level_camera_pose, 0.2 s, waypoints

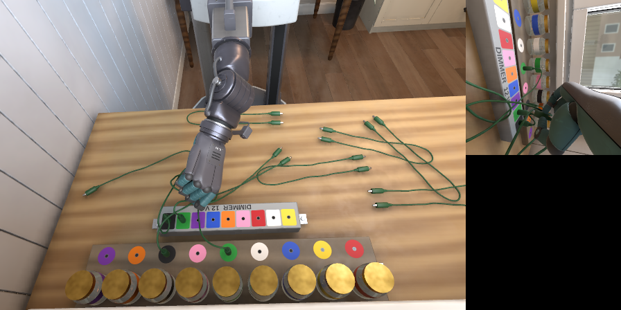R -121 480 222, -70 67 -26, 24 -13 -96, 0, tips 17 36 105, 19 56 103, 7 32 69, -8 28 64, -17 31 56. Base. Camera 582, -4 83 56, 100 5 0
R470620305430567474524487404000t500500500i500500500m500500500r500500500l500500500 B500500500

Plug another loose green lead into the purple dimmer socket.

R471621301431566469537495407000t503518488i503486490m500501501r500500499l500500501
